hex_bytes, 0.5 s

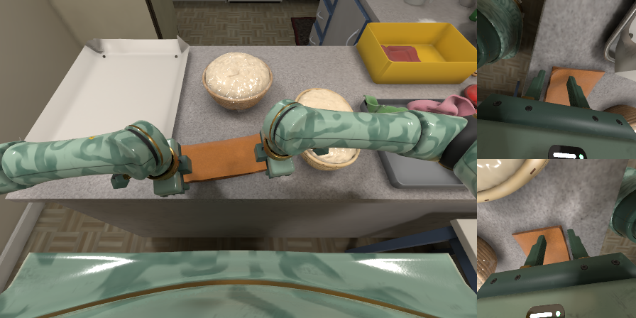R 77 464 256, -5 97 22, 16 22 -96, 42. L -139 468 216, 7 97 23, -16 -21 96, 42. Base. Head 0 60. Camera 497, 0 87 50, 100 0 0

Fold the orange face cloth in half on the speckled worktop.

80181788D80D7F88079F080B7DF8887F97FA80A9D6800800800800800
